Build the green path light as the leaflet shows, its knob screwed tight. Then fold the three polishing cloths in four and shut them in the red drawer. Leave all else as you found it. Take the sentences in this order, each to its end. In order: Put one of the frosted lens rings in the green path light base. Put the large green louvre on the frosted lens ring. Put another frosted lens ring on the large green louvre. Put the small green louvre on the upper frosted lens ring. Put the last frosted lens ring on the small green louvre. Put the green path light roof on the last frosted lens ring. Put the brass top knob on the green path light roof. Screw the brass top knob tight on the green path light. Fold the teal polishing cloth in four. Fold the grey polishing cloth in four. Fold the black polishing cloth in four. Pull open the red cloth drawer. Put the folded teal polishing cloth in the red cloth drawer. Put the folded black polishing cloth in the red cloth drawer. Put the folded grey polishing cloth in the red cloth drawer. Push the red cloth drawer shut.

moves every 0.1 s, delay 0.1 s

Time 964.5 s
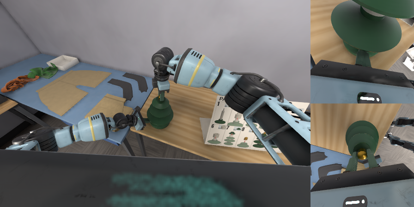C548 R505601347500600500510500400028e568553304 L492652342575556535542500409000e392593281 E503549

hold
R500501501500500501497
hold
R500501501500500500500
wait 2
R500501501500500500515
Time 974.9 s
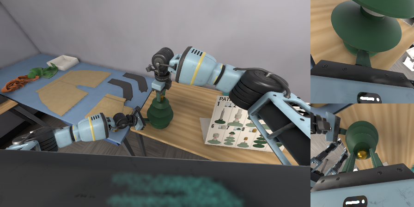C548 R505601347500600501533499594044e570549304 L492652342575556535542500409000e392593281 E503549

R500501501499458500500
R500501501500478500500
hold
R500500501500499500500
hold
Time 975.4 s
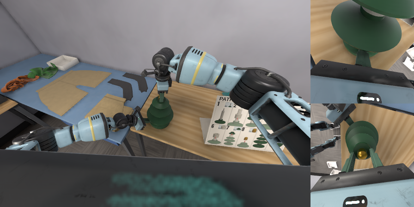C548 R505602347499600501494499600044e570548304 L492652343575556535542500409000e392593281 E503549

hold
hold
R500501501500500500497
hold
R500501501500500500497
hold
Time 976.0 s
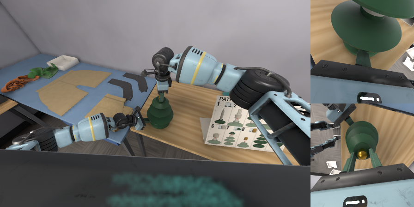C548 R505601347499600501494499600038e570548304 L492652343575556535542500409000e392593281 E503549

R501501501500500500497
hold
R500501501500501500497
hold
R500500501499500500497
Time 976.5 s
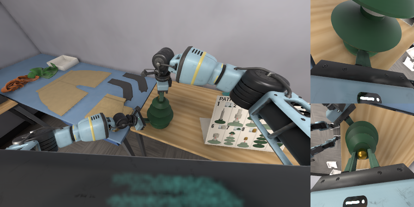C548 R505602347499600501495499600032e570548304 L492652342575556535542500409000e392593281 E503549

hold
R500501501500500500497
hold
R500501501500500500497
hold
hold
hold
R500501501500500500497
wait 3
R500501501500506500500
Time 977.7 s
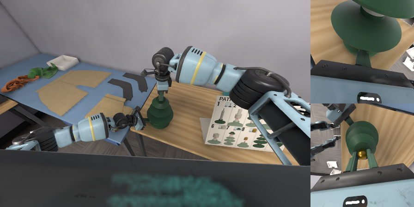C548 R505601347500600501495499600028e570548304 L492652343575556535542500409000e392593281 E503549

R500501501500521500500
R500501501500534500500
R500501501500539500500
R500501501500540500500
R501501501500540501500
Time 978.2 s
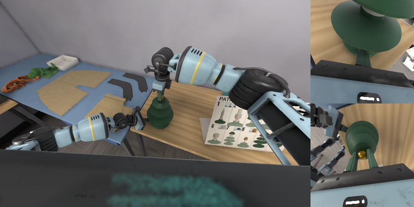C548 R505601347500600501551499586028e569549304 L492651342575556535542500409000e392593281 E503549

R501501501500539501500
R501501501500539500500
R500501501500540500500
R500501501500540500500
R501501501500539500497
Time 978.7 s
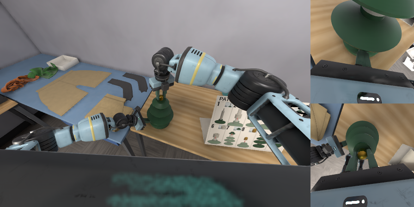C548 R505601347500600501596500528028e569550304 L492652343575556535542500409000e392593281 E503549

R501501501500539500500
R501501501500540500500
R501501501500540500500
R500501501500539500500
R500501501500539500500
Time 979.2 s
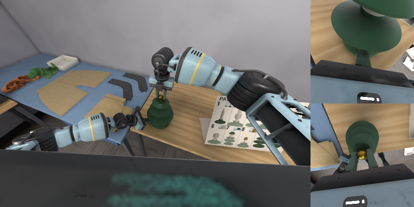C548 R505602347501600500590499456028e569551304 L492652343575556535542500409000e392593281 E503549

R500501501500540500500
R500501501500540500500
R500501501500539501500
R500501501500539501500
R500501501500540500500
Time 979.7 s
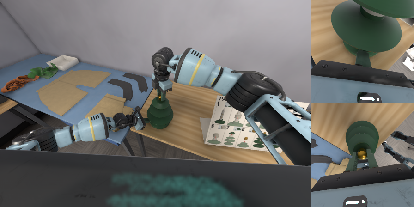C548 R505602347500600500536500407028e569552304 L492652343575556535542500409000e392593281 E503549

R500501501500534500500
R500501501500518500500
R500501501500505500497
hold
hold
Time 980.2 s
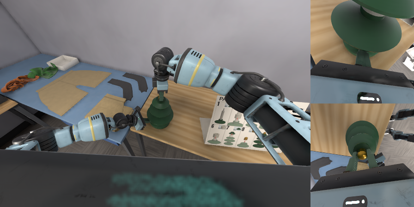C548 R505602347501600500505500400028e569552304 L492652343575556535542500409000e392593281 E503549

hold
hold
R500501501500500500516
hold
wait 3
R500500501500492500500
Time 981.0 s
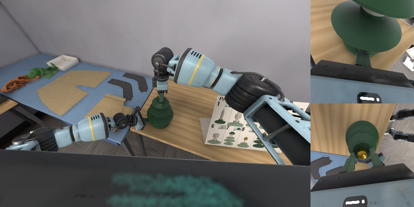C548 R505602347501600500505500400044e569552304 L492651343575556535542500409000e392593281 E503549

R501500501500473500500
R501500501500458500500
R500501501500452500500
R500501502500451499500
R501501502500450499500
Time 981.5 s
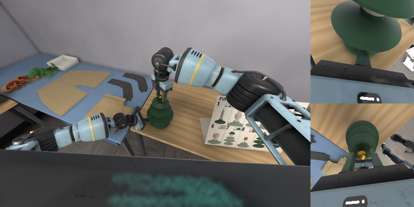C548 R505602347501600501570500429044e569551304 L492652343575556535542500409000e392593281 E503549

R500501501499450500500
R500501501499451500500
R500500501500451500500
R500500501500450500500
R500500501500450500500
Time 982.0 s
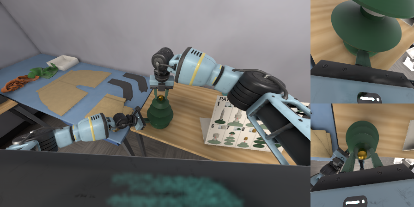C548 R505602347500600501599500515044e569550304 L492652343575556535542500409000e392593281 E503549

R500501501500451500500
R501501501500451499500
R501501501500451499500
R500500501500451500500
R499501501500450500500
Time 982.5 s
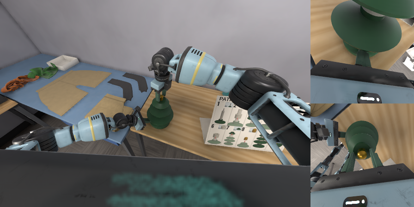C548 R505602347500600501547499588044e570549304 L492652343575556535542500409000e392593281 E503549

R499501501500450500500
R500501501499462500500
R501500501499482500500
R500500501500495500500
hold
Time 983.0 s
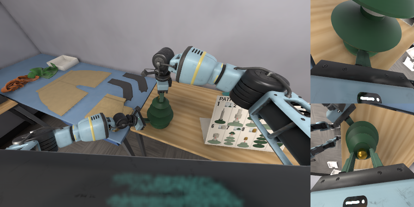C548 R505601347499600501495499600044e570548304 L492652343575556535542500409000e392593281 E503549

hold
hold
R501501501500501500497
hold
R500501501500500500497
hold
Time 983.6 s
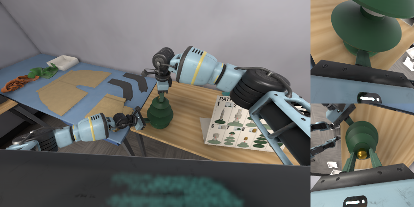C548 R505602347499600501495499600037e570548304 L492652343575556535542500409000e392593281 E503549

R500501501500500500497
hold
R500501501500500500497
hold
R500500501499500500497
